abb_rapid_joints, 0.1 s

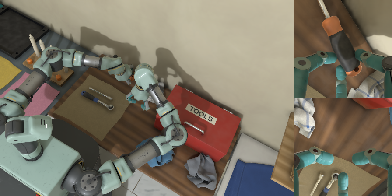R joints 92 33 -74 97 144 -136 -64, 510 -164 128, 0 0 -100, -100 1 0, 34, tips 0 -25 132, 21 12 132, -22 13 132. L joints 93 10 -96 77 -136 86 40, 659 -8 52, 47 -6 -88, 87 -11 47, 27, tips 0 31 147, 18 -10 145, -9 -9 145. Torso joints 239. Base. Camera -85 -412 1232, 49 18 -85, 49 -87 10
T_ROB_R: MoveAbsJ [92.2,32.8,-74.0,96.6,144.4,-135.9,-64.0], vmax, fine, tool0;
T_ROB_R: g_MoveTo 34.2;
T_ROB_R: Set_thumb [0.0,-25.4,132.4];
T_ROB_R: Set_index [21.3,12.2,132.4];
T_ROB_R: Set_middle [-21.8,12.8,132.3];
T_ROB_L: MoveAbsJ [93.1,9.9,-95.6,76.8,-136.3,85.6,39.6], vmax, fine, tool0;
T_ROB_L: g_MoveTo 27.1;
T_ROB_L: Set_thumb [0.0,31.0,147.0];
T_ROB_L: Set_index [17.8,-10.3,144.8];
T_ROB_L: Set_middle [-9.4,-9.2,145.3];
Set_torso [239.5];
Set_base [0.0,0.0,0.0];

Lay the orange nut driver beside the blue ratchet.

T_ROB_R: g_MoveTo 34.6;
T_ROB_R: Set_index [21.2,12.0,132.2];
T_ROB_R: Set_middle [-21.9,12.7,132.4];
T_ROB_L: MoveAbsJ [94.9,10.2,-96.3,81.3,-137.5,89.0,43.8], vmax, fine, tool0;
T_ROB_L: g_MoveTo 12.5;
T_ROB_L: Set_thumb [0.0,10.9,139.5];
T_ROB_L: Set_index [13.7,-0.3,140.8];
T_ROB_L: Set_middle [-0.4,10.9,135.3];
